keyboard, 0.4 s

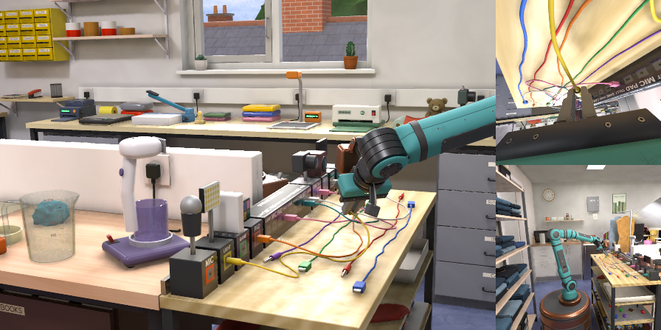R 229 386 1412, -19 71 68, -96 0 -27, 11. Base. Camera 471, 0 19 98, 100 3 0

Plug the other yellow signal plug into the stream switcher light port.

> a37 r2 s12 q16 x11
